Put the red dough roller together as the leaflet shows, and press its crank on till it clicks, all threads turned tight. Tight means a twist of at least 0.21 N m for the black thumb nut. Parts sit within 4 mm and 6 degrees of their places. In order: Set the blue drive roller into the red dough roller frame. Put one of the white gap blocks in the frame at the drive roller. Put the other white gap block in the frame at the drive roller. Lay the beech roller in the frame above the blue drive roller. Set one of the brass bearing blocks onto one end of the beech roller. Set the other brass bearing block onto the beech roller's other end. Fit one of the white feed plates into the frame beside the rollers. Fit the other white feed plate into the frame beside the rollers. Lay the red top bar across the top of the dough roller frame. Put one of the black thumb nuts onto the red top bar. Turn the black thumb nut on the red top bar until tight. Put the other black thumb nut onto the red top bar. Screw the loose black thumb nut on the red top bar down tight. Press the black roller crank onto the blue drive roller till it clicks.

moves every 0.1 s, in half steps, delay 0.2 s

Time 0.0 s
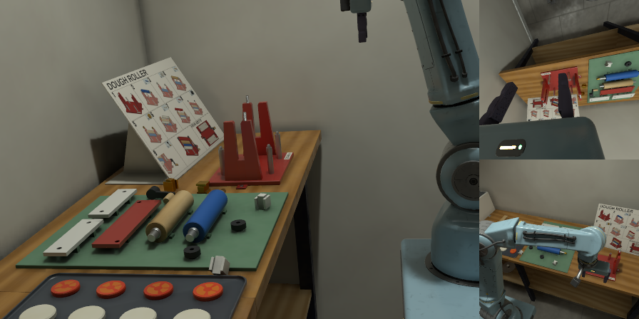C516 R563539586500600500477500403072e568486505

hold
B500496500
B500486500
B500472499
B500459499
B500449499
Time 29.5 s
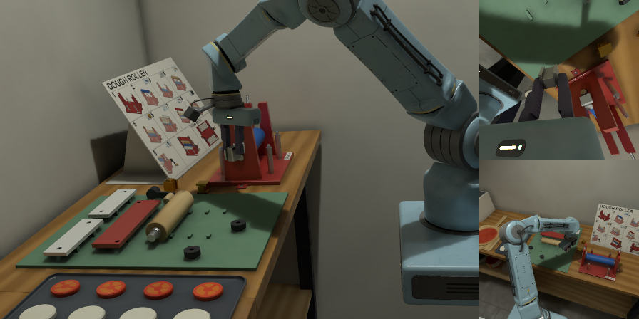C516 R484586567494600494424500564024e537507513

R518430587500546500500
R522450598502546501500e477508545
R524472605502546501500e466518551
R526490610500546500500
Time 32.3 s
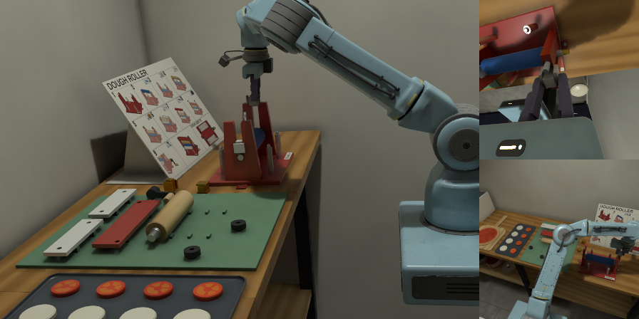C516 R502575642492600502522500598024e522524561

R500544500
R500562500
R498566499
R498556499
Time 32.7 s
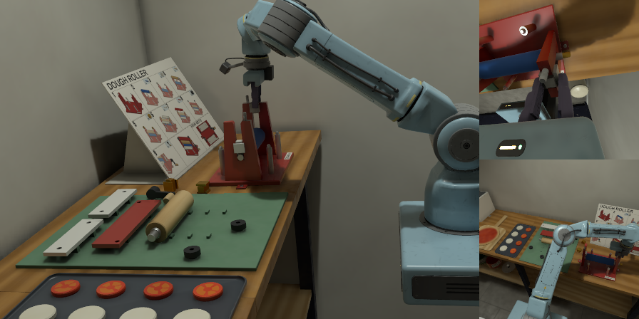C516 R502582642492600502522500598024e520526561

R500538500
R500520500
R499506502500500500510
R499502502500500500508
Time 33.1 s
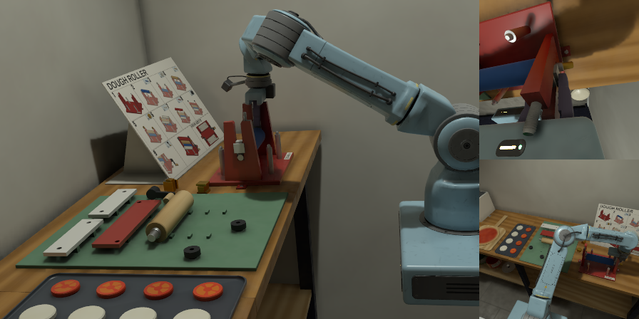C516 R502592642492600502522500598024e517531561

hold
R501500503
hold
R500500500
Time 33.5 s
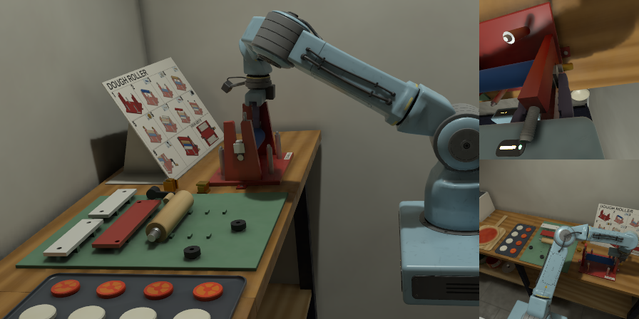C516 R502593642492600502522500598032e517531562

hold
hold
hold
R502478501
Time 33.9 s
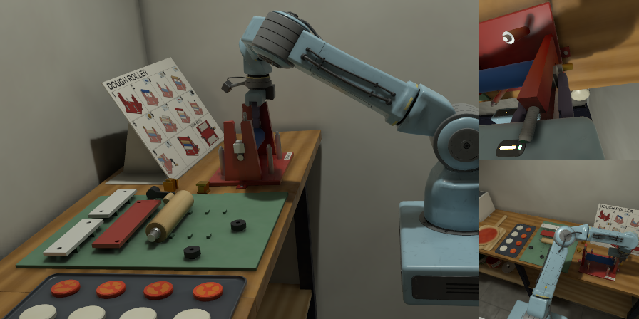C516 R502593642492600502522500598032e517531562

R502452501
R502422501
R498406499e526464500
R492412488500496500500e523466492
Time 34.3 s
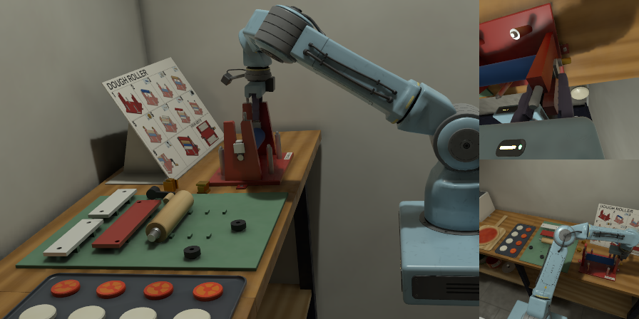C516 R502583643492600502522500598032e520527562

R485432472500490500500e519468480
R473464445501484498500e508476456
R461492421503476499500e498482432
R451508404503470497500
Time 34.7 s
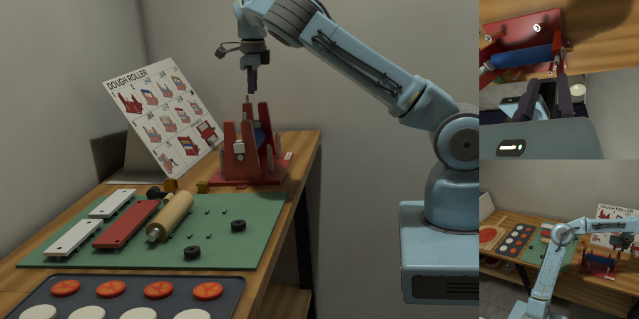C516 R500568638492600502517500599032e523521560

R450512397502466496524
R447514394502460496500
R448514396502458496500
R448514396501456498500
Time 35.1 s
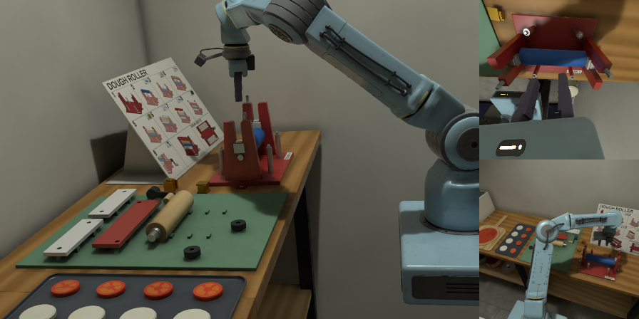C516 R489570617493600502492498600035e523517543

R447518394501454498500
R449520394502454496500
R450524397502454496500e502506442
R449528399501452498500
